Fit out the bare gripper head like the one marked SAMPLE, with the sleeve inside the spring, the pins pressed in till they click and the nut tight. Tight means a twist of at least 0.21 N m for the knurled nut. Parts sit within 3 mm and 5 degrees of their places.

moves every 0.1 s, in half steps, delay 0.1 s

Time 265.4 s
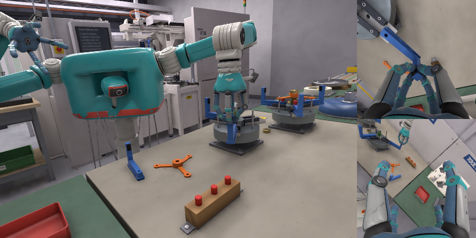C515 R399486411576547455443515419126t500427623i572500623m500572623r428500623e314518430 L534544389500600497594499465010t500511623i512500623m500488623r487500623e564484456

L509496528
L512496536
L513496539i469501476r531501477
L513496539
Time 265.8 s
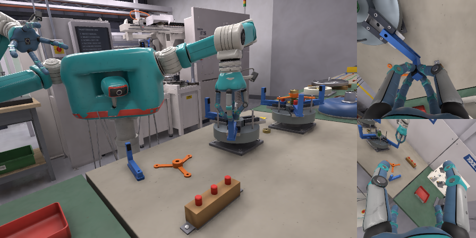C515 R399486410576547455443515419126t500427623i572500623m500572623r428500623e314518430 L537544395500600497594499465010t500511623i512500623m500488623r487500623e565482462

L511496534
L508496526i469501476r531501477
L507496519i469501476r531501477
L505496513i469501476r531501477
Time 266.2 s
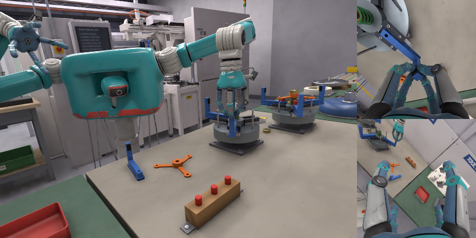C515 R399486411576547455443515419126t500427623i572500623m500572623r428500623e314518430 L539544402500600497594499465010t500511623i512500623m500488623r487500623e567480469

Li469501476r531501477
L502498505i469501476r531501477
Li469501476r531501477
Li469501476r531501477
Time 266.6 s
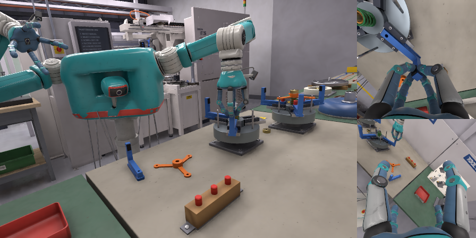C515 R399487410576547455443515419126t500427623i572500623m500572623r428500623e314518430 L539544402499600496594499465010t500511623i512500623m500488623r487500623e567480471

Lt500484491i475501484m500523485r525501485
Lt500494497i491500496m500508496r509500496
Lt500501500i501500500m500499500r499500500
L502496505t500502500i502500500m500498500r498500500
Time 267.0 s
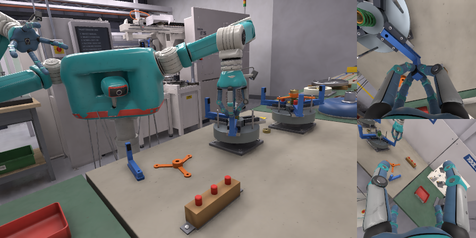C515 R399487410576547455443515419126t500427623i572500623m500572623r428500623e314518430 L539544403499600496594499465011t500512623i512500624m500488623r486500624e567480471

L500492504t500503499i503500499m500497499r498500499
L501482503t500504499i504500499m500497499r498500499
L497470501t500511500i512500500m500489500r491500499
L483458503500504500500r490500499
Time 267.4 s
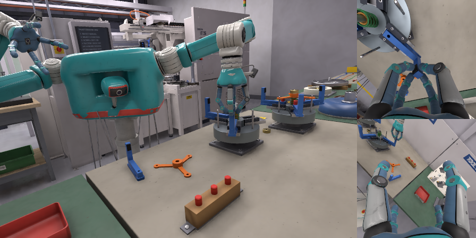C515 R399486411576547455443515419126t500427623i572500623m500572623r428500623e314518430 L539541403500600497594499465019t500516622i515500623m500484622r481500624e567479471

L465452504500508500500r492500500
L437468504499516502500r497500500
L412492506499522502500
L401512505499524502500r501500500e489504453
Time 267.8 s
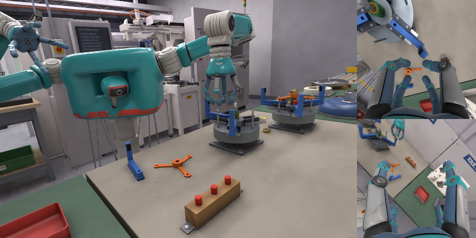C515 R399486411576547455443515419126t500427623i572500623m500572623r428500623e314518430 L529534404499600496590500457037t500525623i525500623m500475623r474500623e566478469

L396524505498524504500
L396528507498526504500
L397530508498526504500
L397530508498524504500
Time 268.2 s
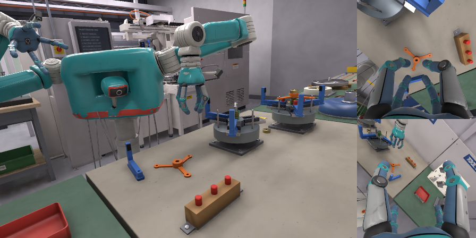C515 R399486411576547455443515419126t500427623i572500623m500572623r428500623e314518430 L506540405496600496580500440037t500525623i525500623m500475623r474500623e563481456

L397530508498524504500
L396532507497526501500
L396532507497526501500
L397530508497524503500
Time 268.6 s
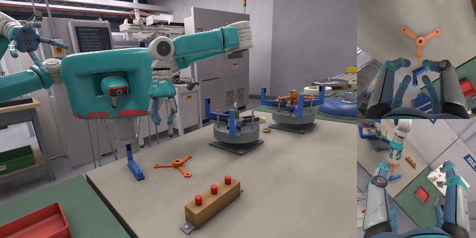C515 R399486411576547455443515419126t500427623i572500623m500572623r428500623e314518430 L483547406494600496567500426037t500525623i525500623m500475623r474500623e554487439

L400530507497524503500e429524430
L406530508498524504500
L415528507498520504500
L440520506497514501500
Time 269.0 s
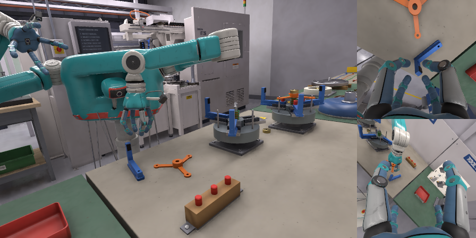C515 R399486410576547455443515419126t500427623i572500623m500572623r428500623e314518430 L461555408492600495552501415037t500525623i525500623m500475623r474500623e539493423

L468514503497508501500
L486506502
hold
hold
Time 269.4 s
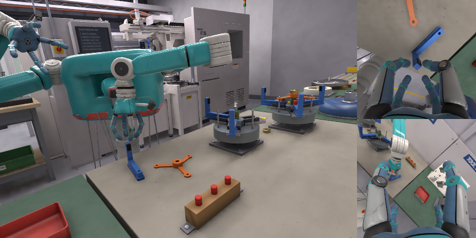C515 R399486410576547455443515419126t500427623i572500623m500572623r428500623e314518430 L454558408491599495548500412037t500525623i525500623m500475623r474500623e531497418

hold
L500510500t500495500i494500500m500505500r505500500
L498522499
L497530501t500495500r505500500
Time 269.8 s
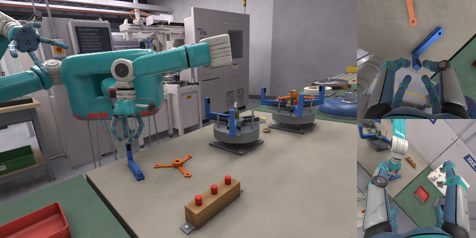C515 R399486411576547455443515419126t500427623i572500623m500572623r428500623e314518430 L454559408491599495548500412036t500524623i525500623m500475623r475500623e531497418

L497530501500502500500t500495500i494500500m500505500r505500500
L498524499t500495500i494500500m500505500r505500500
L500516500t500495500i494500500m500505500r505500500
L499506502t500495500i494500500m500505500r505500500
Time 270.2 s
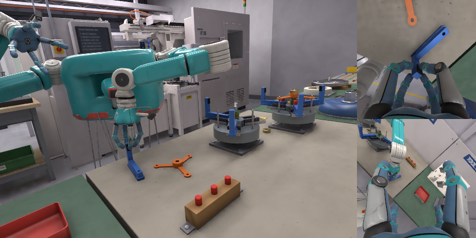C515 R399486410576547455443515419126t500427623i572500623m500572623r428500623e314518430 L454565407491599495547500412023t500518623i518500624m500481623r481500623e530502417

Lt500495500i494500499m500505500r505500500
Lt500501500i494500500m500505500r505500500
Lt500501500i494500500m500501500r501500500
Lt500494497i492500496m500508496r508500496
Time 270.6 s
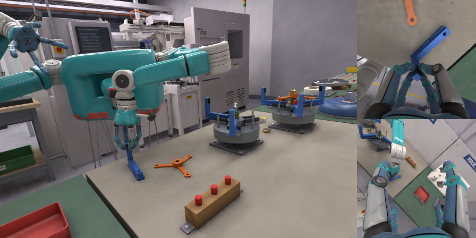C515 R399486410576547455443515419126t500427623i572500623m500572623r428500623e314518430 L454566407491599495547500412016t500515624i512500624m500486624r485500624e530502417

Lt500484492i481500487m500519488r520500488
Lt500479488i473500479m500527481r528500481
hold
L499494502t500481488r528500481
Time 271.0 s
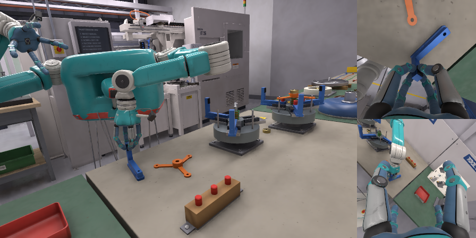C515 R399486410576547455443515419126t500427623i572500623m500572623r428500623e314518430 L454567407491599495547500412012t500513623i510500623m500487622r486500623e530502417

L499488502i474500480m500527481r528500480
L504478502t500480487i473500480
L522464506500506500500i473500479m500528480r529500479
L541452512501514498500t500479486i472500479
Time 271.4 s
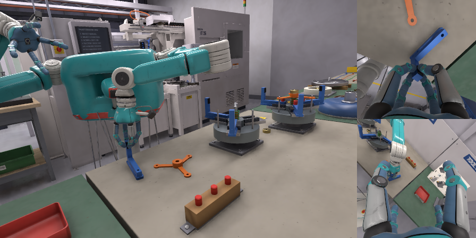C515 R399487410576547455443515419126t500427623i572500623m500572623r428500623e314518430 L454564408491599495547500412012t500513623i510500623m500488622r487500623e530501418

L564448518499524497500i472500478r530500478
L582450522497530497500m500528480
L595452524499534497500
L597454524499536497500
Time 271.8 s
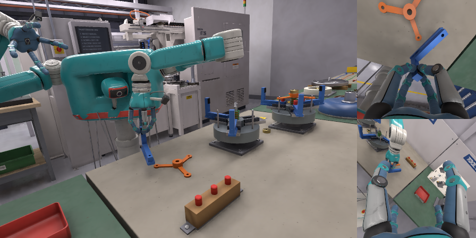C515 R399486410576547455443515419126t500427623i572500623m500572623r428500623e314518430 L470553411492600496529499404012t500513623i510500623m500488622r487500623e542494426

L594452525499536497500
L594452525499534497500
L594454525499534497500
L594454525500536496500
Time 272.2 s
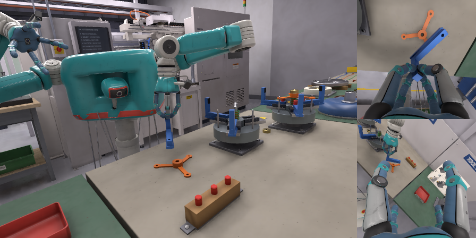C515 R399486410576547455443515419126t500427623i572500623m500572623r428500623e314518430 L491544417492600498503498400012t500513623i510500623m500488622r487500623e558486446

L594452525500536496500
L595452524499536497500
L595452524499536497500
L594454525501536498500
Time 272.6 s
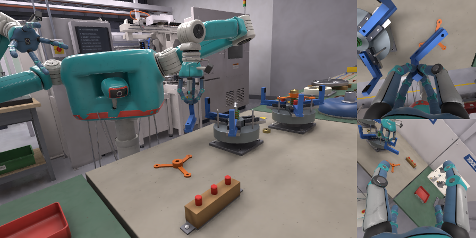C515 R399486411576547455443515419126t500427623i572500623m500572623r428500623e314518430 L512534422494600499476498403012t500513623i510500623m500488622r487500623e566478470

L595454524501536498500
L595454524499536497500t500478485i472499479r530499478e496488577
L597456524499536497500
L596460526501536498500
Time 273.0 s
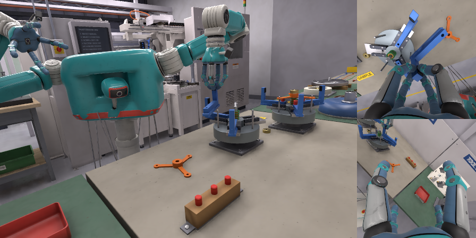C515 R399486411576547455443515419126t500427623i572500623m500572623r428500623e314518430 L533524427495600501451498413012t500513623i510500623m500488622r487500623e566473490

L598470527501536498500
L598480525501538498500
L598490525501538498500
L598500525501538498500e495504524
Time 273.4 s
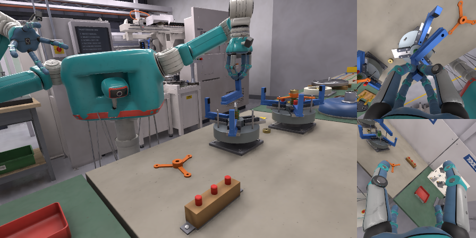C515 R399486411576547455443515419126t500427623i572500623m500572623r428500623e314518430 L555519432496600503429499430012t500513623i510500623m500488622r487500623e564472502

L600510526501538498500i473499479r530499478e498508519
L600518526500538500500i473499479r530499478
L598524525500536500500i473499479r530499478
L596530526501536498500i473499479r530499478
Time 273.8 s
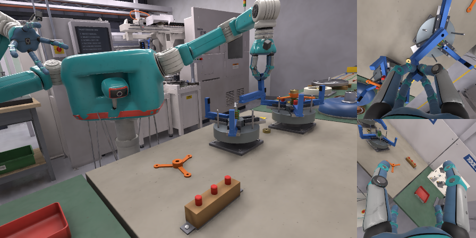C515 R399486411576547455443515419126t500427623i572500623m500572623r428500623e314518430 L577523438497600504412499452012t500513623i510500623m500488622r487500623e563473506

L594538525503536499500i473499480r530499478
L587542522503534499500i473499480r530499478
L571544517501528498500i473499480r530499478
L551546514500520500500i473498480r530499478
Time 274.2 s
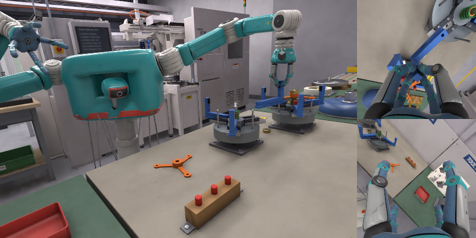C515 R399486411576547455443515419126t500427623i572500623m500572623r428500623e314518430 L597532443499600506403500476012t500513623i510500623m500488622r487500623e564474504

L526536510500512500500i473498480r530498478
L509522504i473498480r530498478
L500508500i473498480r530498478
Lt500477484i473498480r530498478
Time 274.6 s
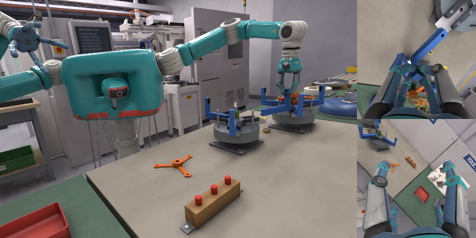C515 R399486411576547455443515419126t500427623i572500623m500572623r428500623e314518430 L602539444499600507401500483012t500513623i510500623m500488622r487500623e565474502

Li473498480m501528480r530498478
Li473498480m501528480r530498478
L499498502i473498480m501528480r530498478
L498504499500500504500i473498480m501528480r530498478
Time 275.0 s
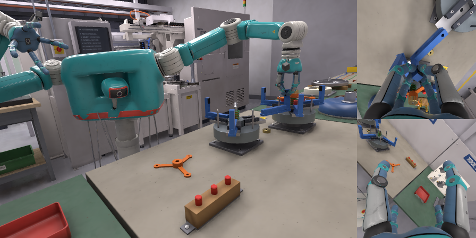C515 R399486411576547455443515419126t500427623i572500623m500572623r428500623e314518430 L602540444499600506401501483012t500512623i510500623m500487622r487500623e565474501

L495512498501498507500i473498480m501528480r530498478
L493518497500498509500i473498480m501528480r530498478
L493518497499498511500i473498480m501528480r530498478
L490510498i473498480m501528480r530498478
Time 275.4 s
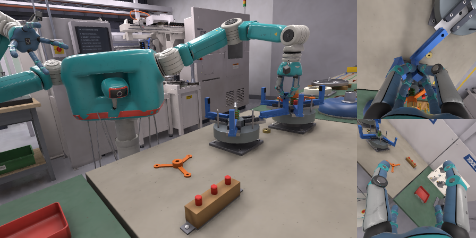C515 R399486411576547455443515419126t500427623i572500623m500572623r428500623e314518430 L601543443495600507402496482012t500512623i510500623m500487622r487500623e565475500

L485504500i473498481m501528481r530498478
L481498498i473498481m501528481r530498478e500504509
L479496497i473498481m501528481r530498478
L473496496i473498480m501528480r530498478
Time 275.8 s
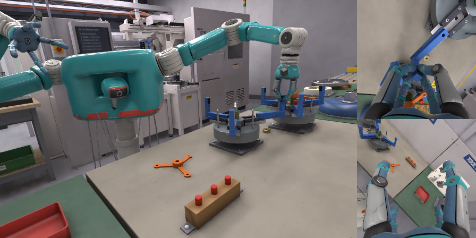C515 R399486411576547455443515419126t500427623i572500623m500572623r428500623e314518430 L597545442492599507402493482012t500512623i510500623m500487622r487500623e566475500

L467498496i473498480m501528480r530498478
L461496493i473497480m501528480r530498478
L461496493499500502500i473497480m501528480r530498478
L467498496i473497481m501528481r530497478
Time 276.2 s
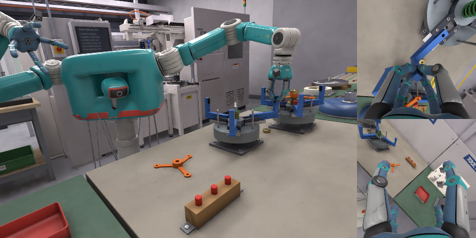C515 R399486411576547455443515419126t500427623i572500623m500572623r428500623e314518430 L590544441492599507402494482012t500512623i510500623m500487622r487500623e565475502

L471498496i473497481m501528481r530497478
L479496497i473497481m501528481r530497478
L486498498i473497481m501528481r530497478
L494498499i473497481m501528481r530497478
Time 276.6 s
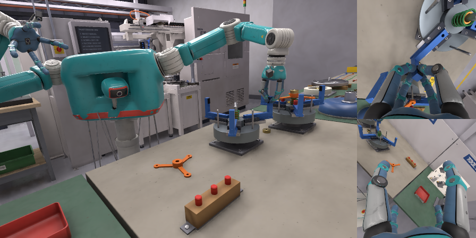C515 R399486411576547455443515419126t500427623i572500623m500572623r428500623e314518430 L584544440492599507402493482012t500512623i510500623m500487622r487500623e565475503

Li473497481m501528481r530497478
Li473497481m501528481r530497478
Li473497481m501528481r530497478
Lt500482489i479498487m501522487r524498485
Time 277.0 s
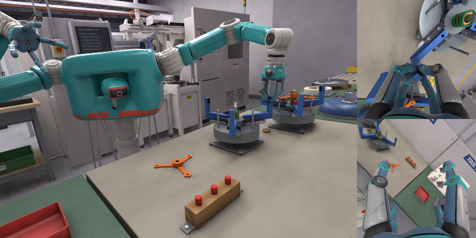C515 R399486411576547455443515419126t500427623i572500623m500572623r428500623e314518430 L584544440492599506402493482012t500512622i510500623m500487622r487500623e565474503

L496498500t500494497i492499496m500508496r509499496
L496496500t500501500i501500500m500499500r499500500
L496496500t500502500i502500500m500498500r498500500
L496492500t500503500i503500500m500497500r497500500
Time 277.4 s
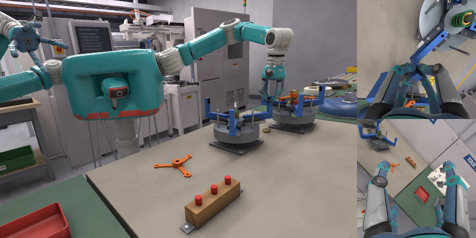C515 R399486411576547455443515419126t500427623i572500623m500572623r428500623e314518430 L584544440492599506402493482014t500513623i511500624m500486623r486500623e565474503

L497482501t500504499i504500499m500497499r497500499
L498470499t500508500i511500499m500492499r492500499
L492456490t500507500i510500500m500492499r493500500
L479450473498498499500m500494500
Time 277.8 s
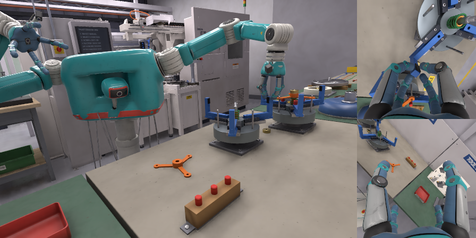C515 R399486411576547455443515419126t500427623i572500623m500572623r428500623e314518430 L584541440492599506402493482024t500518622i516500623m500481623r482500623e564474504

L462462449495496498500t500503501m500498501
L447480429493496497500
L439492417491496496500t500501500
L436496414491496496500m500501500
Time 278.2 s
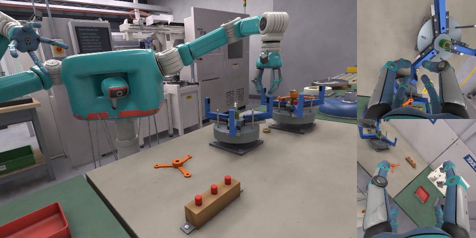C515 R399486411576547455443515419126t500427623i572500623m500572623r428500623e314518430 L574533427494600502402494480035t500524623i523500623m500475623r477500623e565474499

L434496413491494496500
L434498413491494496500
L434498413491494496500
L434498413491494496500
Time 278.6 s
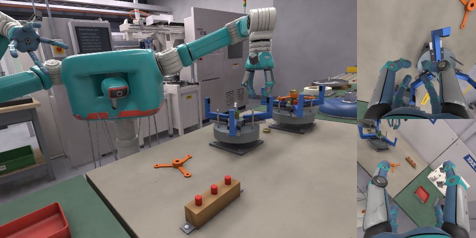C515 R399486411576547455443515419126t500427623i572500623m500572623r428500623e314518430 L560533407497600496403496476035t500524623i523500623m500476623r477500623e567476484

L436500414489496495500
L437504416488496497500e486508421
L440520420490496498500e480508423
L443536423491496496500
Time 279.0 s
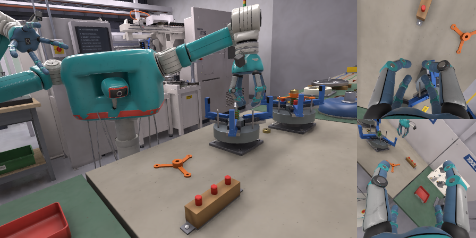C515 R399486411576547455443515419126t500427623i572500623m500572623r428500623e314518430 L546534388500599488404497472035t500524623i523500623m500476623r477500623e565479466

L447554429493496497500
L448564435492496498500
L450568436492496498500
L452568436492496498500
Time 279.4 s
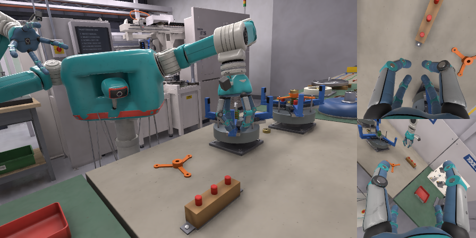C515 R399486410576547455443515419126t500427623i572500623m500572623r428500623e314518430 L534547372503599483405497470035t500524623i523500623m500476623r477500623e560484450

L456566442493496497500
L463558452493496497500
L476542471
L490526489
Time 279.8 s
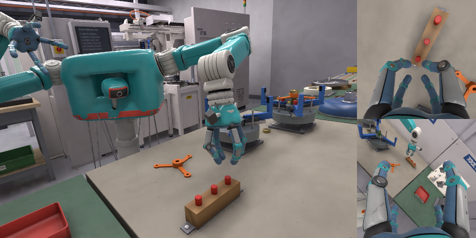C515 R399487410576547455443515419126t500427623i572500623m500572623r428500623e314518430 L525561360505598479406498467035t500524623i523500623m500476623r477500623e552492436

L497510497
hold
hold
hold
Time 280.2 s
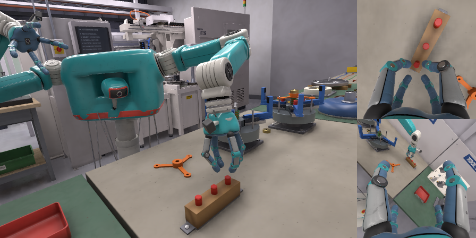C515 R399486410576547455443515419126t500427623i572500623m500572623r428500623e314518430 L524564359505597478406498467035t500524623i523500623m500476623r477500623e551494434

L502508501498500499500t500496500i496500500m500504500r504500500
L501518498i495500500m500505500r505500500
L500524496t500496500i495500500m500505500
L502524495t500496500i495500500m500505500r505500500
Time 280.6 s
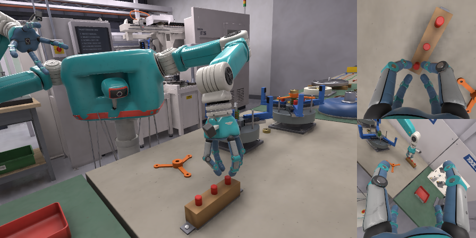C515 R399486410576547455443515419126t500427623i572500623m500572623r428500623e314518430 L524567358506597478406498467028t500520623i520500623m500479623r480500623e551495434

L502520496499502502500t500496500i495500500m500505500r505500500
L501512498t500496500i495500500m500505500r505500500
Lt500496500i494500500m500505500r505500500
Lt500496500i494500500m500506500r505500500
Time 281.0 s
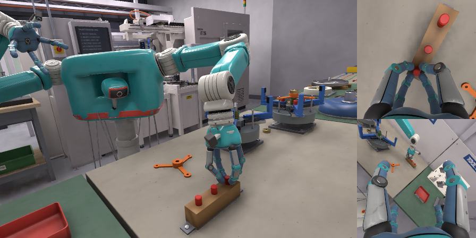C515 R399486410576547455443515419126t500427623i572500623m500572623r428500623e314518430 L524571357505597477406497467018t500516623i515500623m500484623r485500623e550498433

Lt500496500i494500500m500506500r505500500
Lt500496500i499500499m500506499r501500499
Lt500497498i492500496m500507496r507500496
Lt500488492i479500486m500520487r521500487
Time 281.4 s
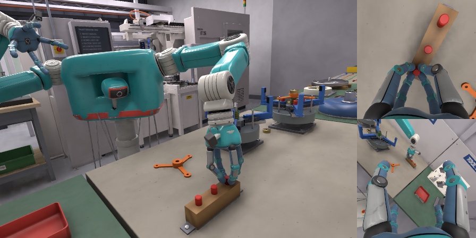C515 R399486411576547455443515419126t500427623i572500623m500572623r428500623e314518430 L524571357505597477405497467012t500513624i513500624m500487624r486500624e550498433

Lt500480486i468500477m500530477r531500478
Lt500478484i467500473m500532474r533500474
Lt500479486i467500474r532500475
L500486500t500479486
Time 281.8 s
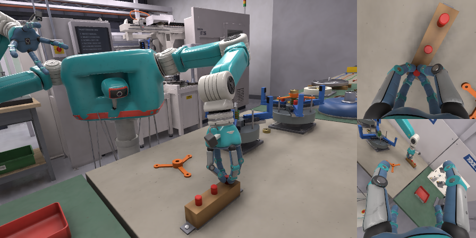C515 R399486411576547455443515419126t500427623i572500623m500572623r428500623e314518430 L524571357505597477405497467009t500511622i511500623m500489623r489500622e550498433

L500474500
L499456502498500499500e502472505
L501440503e505470509
L504432511500496500500e509468515
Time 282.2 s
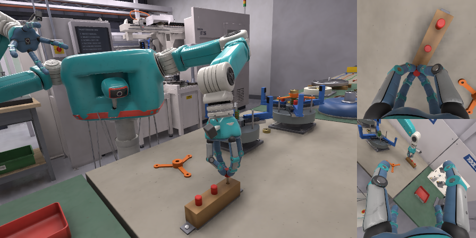C515 R399486410576547455443515419126t500427623i572500623m500572623r428500623e314518430 L524564357505597477405497468008t500511622i511500623m500489623r488500622e550495433

L511430525502494501500
L521430545502490501500
L529432562503486503500
L533434572503484503500
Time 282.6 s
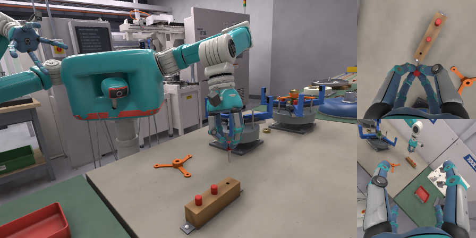C515 R399487410576547455443515419126t500427623i572500623m500572623r428500623e314518430 L527551362506597478407497463008t500511622i510500623m500489623r489500622e554487439

L534436575504484502500
L534436575504484502500
L533436577503484503500
L535436578504482502500
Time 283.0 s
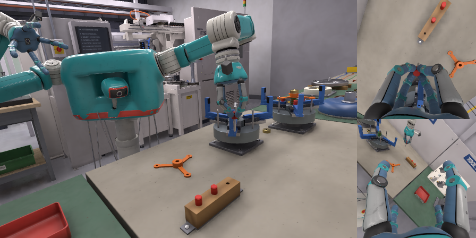C515 R399486410576547455443515419126t500427623i572500623m500572623r428500623e314518430 L535536380506598481413496451008t500511622i510500623m500489623r489500622e561481454

L537440578504482502500
L538456581504482502500
L540472586505480502500
L541490589504480502500
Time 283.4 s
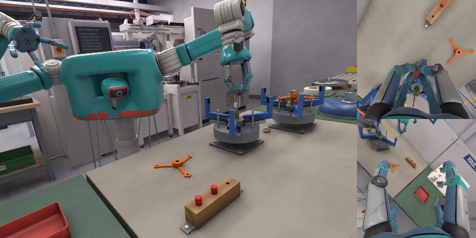C515 R399486410576547455443515419126t500427623i572500623m500572623r428500623e314518430 L542526396508598483420496441008t500511622i510500623m500489623r489500622e566477472

L542504592504480502500
L543512594504480502500
L543516594504480502500e492504595
L541522589504480502500e488508589
